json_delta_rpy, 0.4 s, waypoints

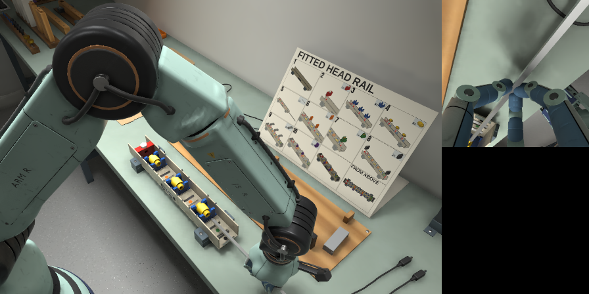R 295 -323 45, 9 15 -98, -97 22 -5, 1, tips 0 -12 146, 3 4 145, -7 4 144. Base. Camera -44 -484 752, 57 46 -67, 61 -79 -2

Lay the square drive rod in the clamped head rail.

{"arm": {"position": {"x": 28.6, "y": 109.1, "z": -3.0}, "rotation": {"roll": 0.6, "pitch": 3.8, "yaw": 0.9}, "grip": 0.10, "thumb": {"thumb_x": 0.0, "thumb_y": 20.8, "thumb_z": -12.5}, "index": {"index_x": -21.7, "index_y": -15.0, "index_z": -18.7}, "middle": {"middle_x": 21.3, "middle_y": -12.1, "middle_z": -16.0}}, "base": {"forward": 0.1, "left": 0.1, "turn_left": 0.0}}
